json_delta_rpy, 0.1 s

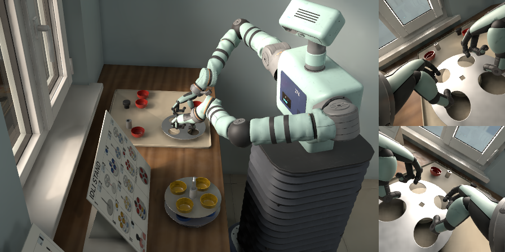R 402 -346 44, 11 33 -94, 96 -27 2, 26, tips 13 13 91, 13 66 92, 5 36 62. L 424 -265 42, -8 -33 -94, -96 27 -2, 26, tips 14 -13 91, 13 -66 91, 5 -36 62. Base. Camera 841 1094 1070, -25 -77 -58, -96 28 5

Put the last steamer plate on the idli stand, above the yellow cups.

{"right": {"position": {"x": -0.3, "y": -0.1, "z": -5.4}}, "left": {"position": {"x": 0.1, "y": 0.2, "z": -4.8}, "grip": 0.33}}
